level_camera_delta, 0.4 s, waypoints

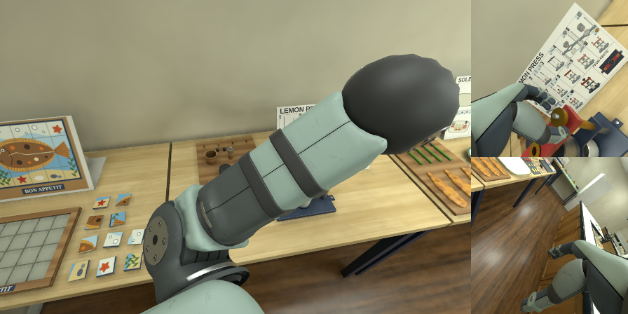R 446 370 -117, 0 100 0, 100 0 0, 81, tips 13 -8 103, 20 86 105, 5 88 106, -9 34 55. L 333 427 438, 0 100 0, 15 0 -99, 41, tips 13 -12 105, 20 -66 106, 5 -66 105, -9 -34 55. Base. Head 65 46. Camera 1552, 0 72 69, 100 0 0

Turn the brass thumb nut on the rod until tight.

R500500501500501500500t500500500i500502500m500500500r500500500 L501502497500445500490t500495500i500505500m500505500r500500500 B500500500
